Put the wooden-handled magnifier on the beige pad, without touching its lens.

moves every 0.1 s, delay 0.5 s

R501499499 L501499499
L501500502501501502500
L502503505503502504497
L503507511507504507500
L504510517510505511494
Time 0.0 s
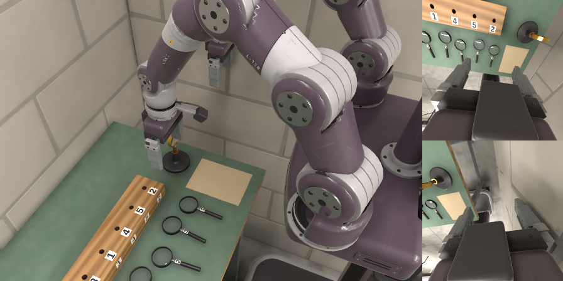C547 R508678484500600500539500592094e541565458 L473672400500600500540500592094e508562371

L506513522512506513500
L507513523513507514493
L507514523513507514500
L508515524514507514493
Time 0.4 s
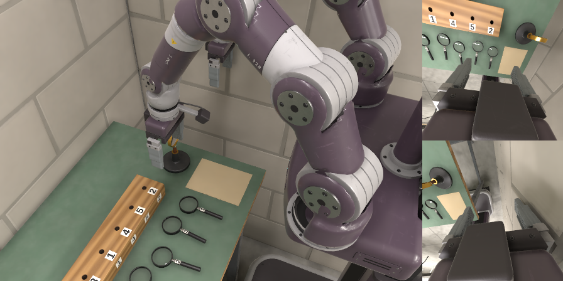C547 R508678484500600500539500592094e541565458 L474673402496600503542499591091e509562371

L509516525514507514500
L509516524514506514494
L509518523513505515500
L508518522512503517497
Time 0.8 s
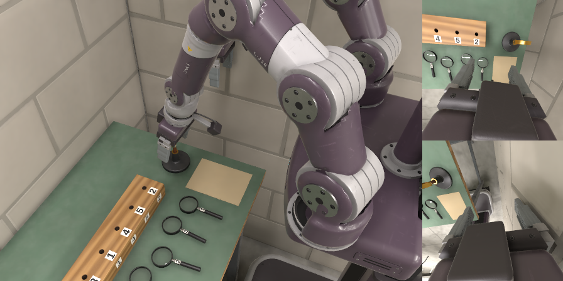C547 R508678484500600500539500592094e541565458 L475679411479596520551493586078e512563374

L506519521510500518500
L505520519508498519500
L504521517508496519500
L503522515508494518500
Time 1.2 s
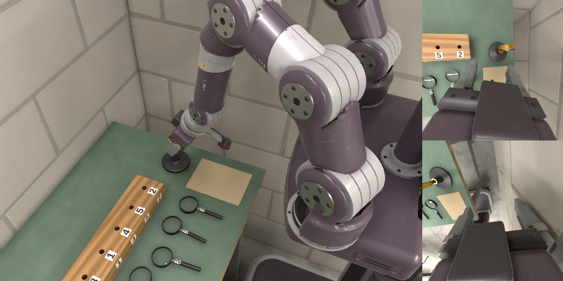C547 R508678484500600500539500592094e541565458 L478686421464585540560488579065e513570380

L502522512507492517500
L500522509507490517500
L499521507507489516500
L498519504506489514500
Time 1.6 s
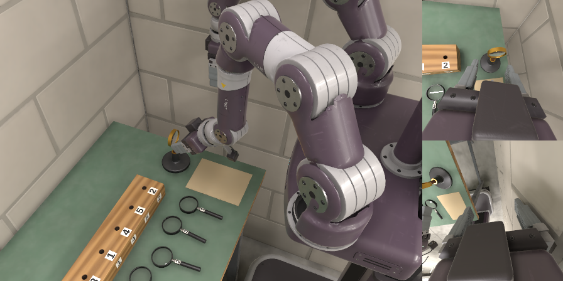C547 R508678484500600500539500592094e541565458 L480694431445567549562493578062e517585392

L498515501505490511500
L498511499504493508500
L499506498502496504500
hold
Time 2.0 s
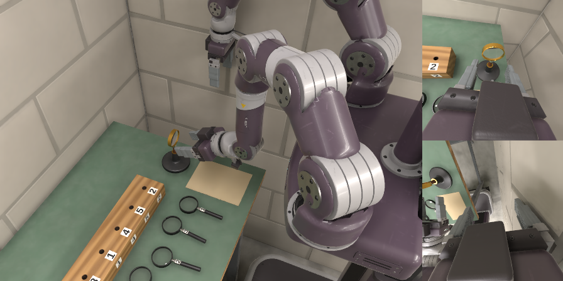C547 R508678484500600500539500592094e541565458 L480704436425547547553499585062e525605402

hold
hold
hold
hold
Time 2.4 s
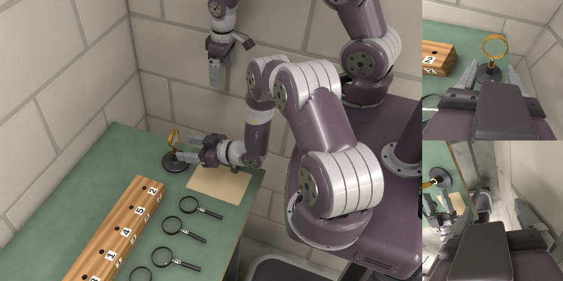C547 R508678484500600500539500592094e541565458 L479710437414533540542500591062e531622406

hold
L501498498
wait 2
L499500499500500500490
L495503501
L490505504500500501480
L485506507
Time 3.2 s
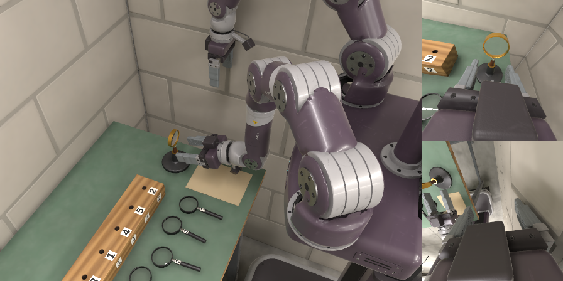C547 R508678484500600500539500592094e541565458 L479710437414533539542500591062e532623406

L484506507501500500496
L488505505
L492503502500500500500
hold
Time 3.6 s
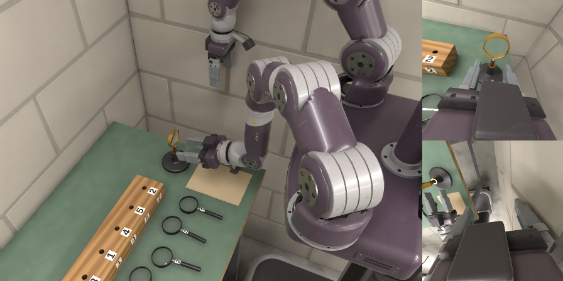C547 R508678484500600500539500592094e541565458 L478710437414533539542500591052e531623406

hold
hold
L500499499500500500464
hold
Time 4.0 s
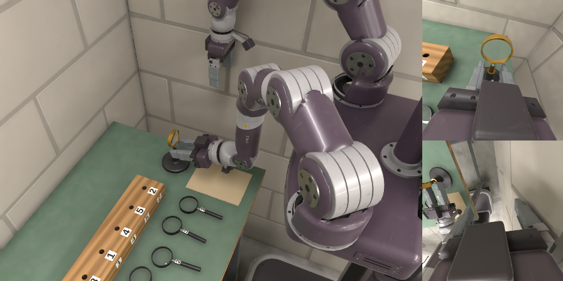C547 R508678484500600500539500592094e541565458 L472713440414532539541500591036e527627405

hold
hold
hold
hold
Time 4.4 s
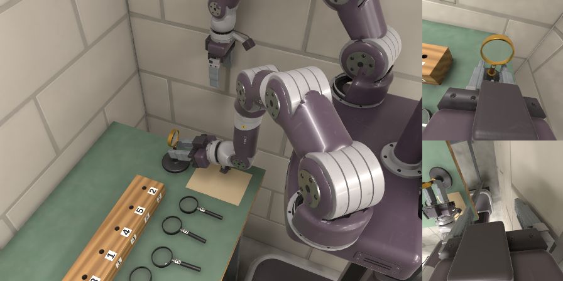C547 R508678484500600500539500592094e541565458 L471713441414532539541500591036e526628405

L501495499
L501489499
L500482499
L500476499
L500472499
L501469499500500500500
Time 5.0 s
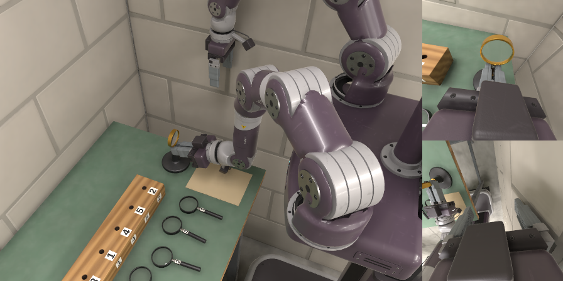C547 R508678484500600500539500592094e541565458 L471713441414532539541500591010e526628405

L505473498499503496500
L509479497498507491500
L512488495497510487500
L513495494496510485500
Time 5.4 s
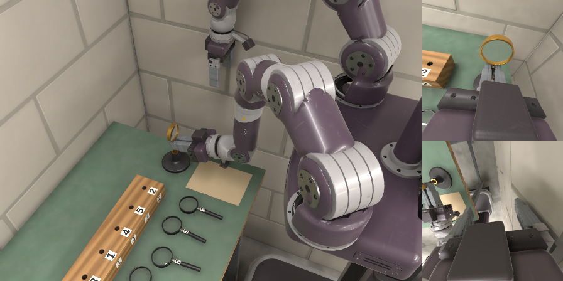C547 R508678484500600500539500592094e541565458 L471706441414533539542500591010e526621405

L514499494496509484500
L514502494495509483500
L514504494495508483500
L515504493495507483500
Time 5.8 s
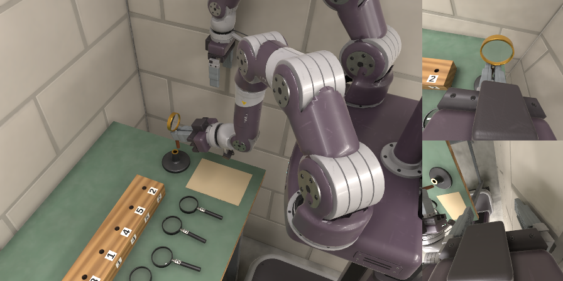C547 R508678484500600500539500592094e541565458 L474696440420540544548498588010e526607404

L515505493494506482500
L515506493493506482500
L515506492492505482500
L515507491492503483500
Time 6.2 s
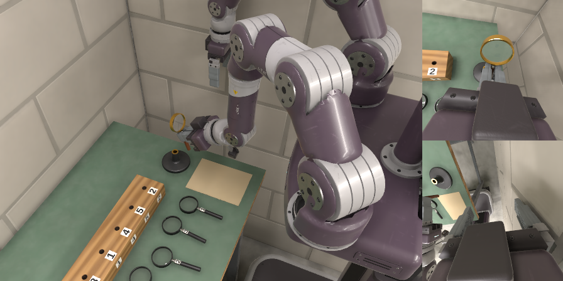C547 R508678484500600500539500592094e541565458 L480696438437559550558492581010e522595399

L514507491490501484500
L514508490488500485500
L513508490487499486500
L513509489486497487500
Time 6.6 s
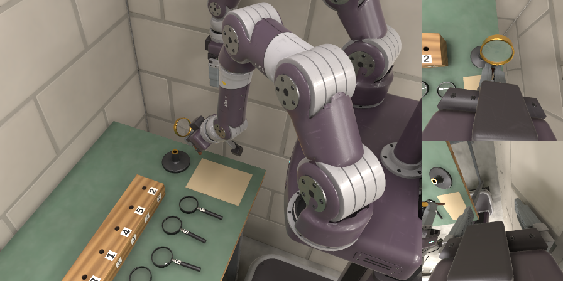C547 R508678484500600500539500592094e541565458 L486699435458577549561485577010e518588394

L512509489485497489500
L513510490484497490500
L514511490485497488500
L514511490487497487500
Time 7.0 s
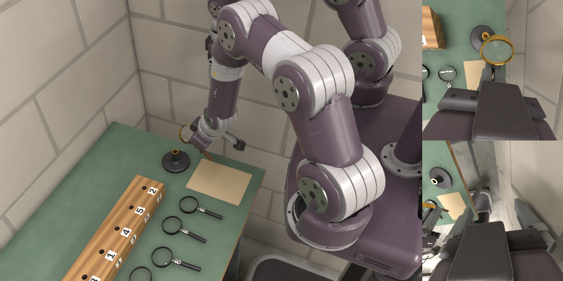C547 R508678484500600500539500592094e541565458 L491702432477590536559483579010e516584392

L514512490488497486500
Re500501500 L514514490489497485500e486517513
L514515491490497484500
L513518491491496485500
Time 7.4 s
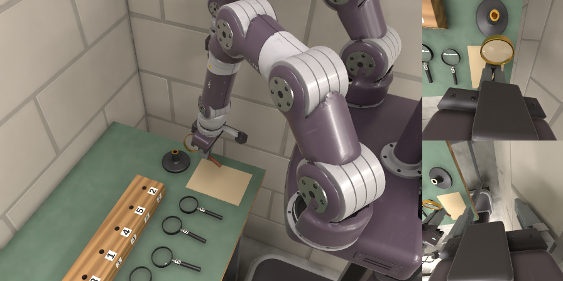C547 R508678484500600500539500592094e541565458 L496706428491599515553492585009e515585395

L512521492491495485500
L511523493492495486500
L508522495494496490500
L504518496496497494500
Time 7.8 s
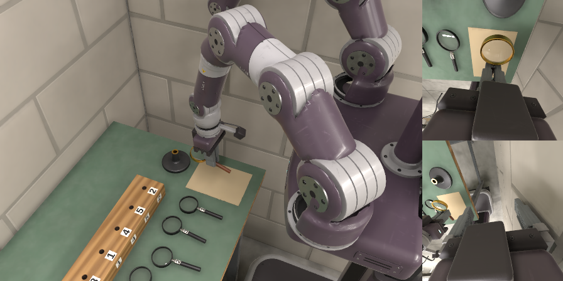C547 R508678484500600500539500592094e541565458 L502712424512599497548497588009e512592399

L502510498
L501503498500500499500
hold
hold
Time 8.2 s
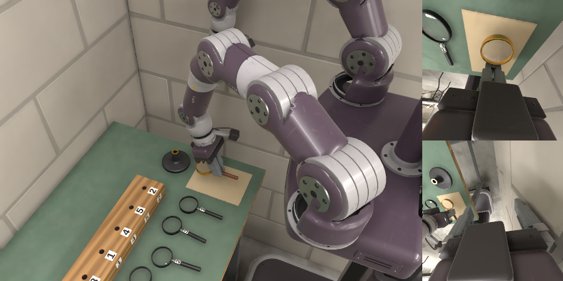C547 R508678484500600500539500592094e541565458 L507721421532594486542499591009e507605401

hold
L500501499500500501500
L500503500
L500504499501500502500
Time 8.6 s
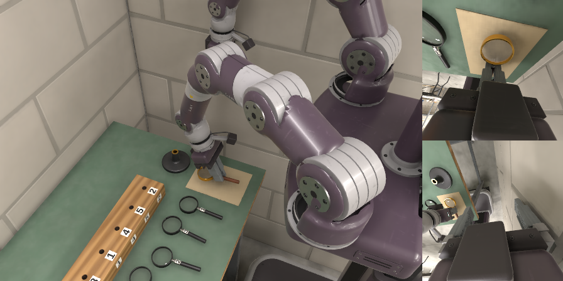C547 R508678484500600500539500592094e541565458 L507725421536592484540500592009e505612402

L500504499
L500504499
L500503499
L500502499
L501502499
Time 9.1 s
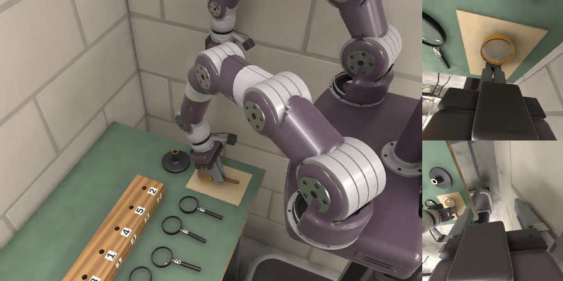C547 R508678484500600500539500592094e541565458 L507726421536592484540500592009e506613402

L501502499
L501499499
hold
hold
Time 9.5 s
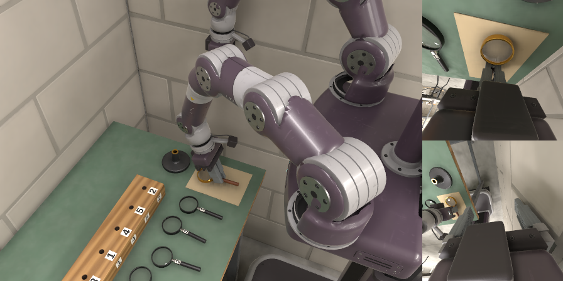C547 R508678484500600500539500592094e541565458 L507728421534593485540500592009e506614402

hold
hold
hold
L500499498500500500521
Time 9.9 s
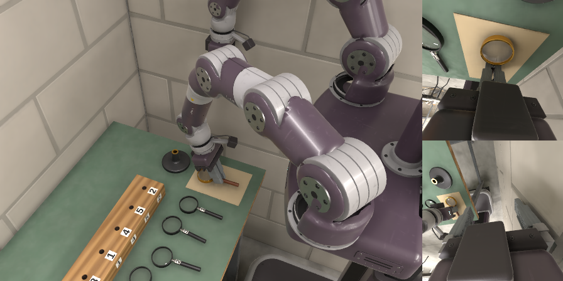C547 R508678484500600500539500592094e541565458 L507728421534593485540500592009e506614402

hold
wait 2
L501496499501500501500
L500491499501500503500
L499481500502500505509
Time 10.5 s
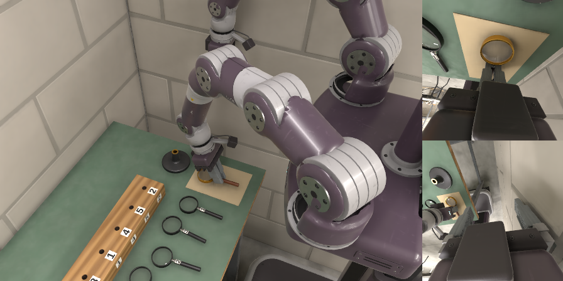C547 R508678484500600500539500592094e541565458 L507728421534593485540500592018e506614402

L498469501504500508500
L498460500505500511509
L498456500505500512500
L499461500504500511503
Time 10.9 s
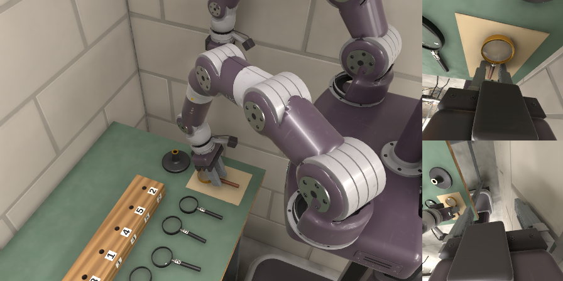C547 R508678484500600500539500592094e541565458 L507727421534593485540500592030e506613402

L499470500503500508500
L500482499501500505500
L499492499
L500497499500500500500
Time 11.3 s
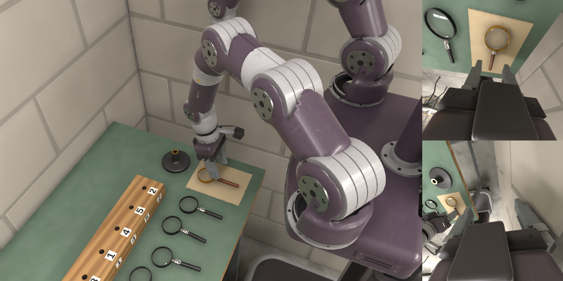C547 R508678484500600500539500592094e541565458 L506714421521597491540500592047e509599401

hold
hold
hold
hold
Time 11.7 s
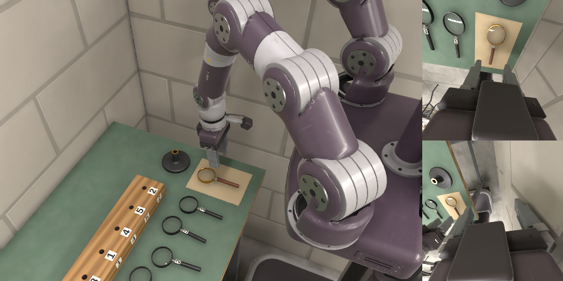C547 R508678484500600500539500592094e541565458 L505703422511599495540500592050e514585398

L500500499
hold
hold
hold
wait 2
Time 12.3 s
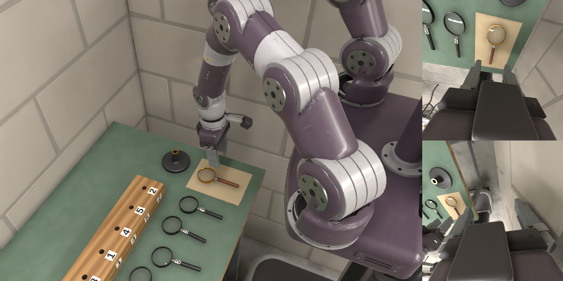C547 R508678484500600500539500592094e541565458 L505703422511599495540500592050e514584398

hold
hold
hold
hold
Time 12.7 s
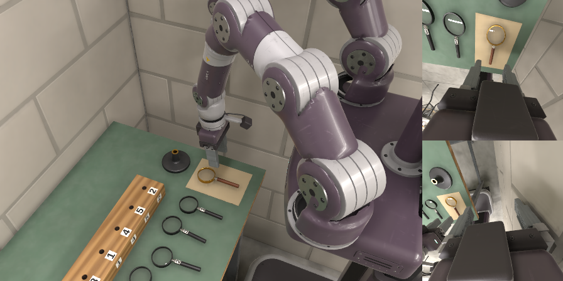C547 R508678484500600500539500592094e541565458 L505703422511599495540500592050e514584398

hold
hold
hold
hold
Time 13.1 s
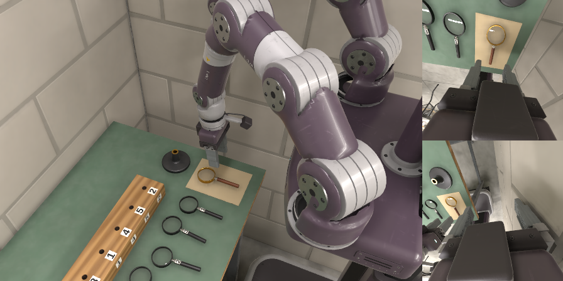C547 R508678484500600500539500592094e541565458 L505703422511599495540500592050e514584398

done
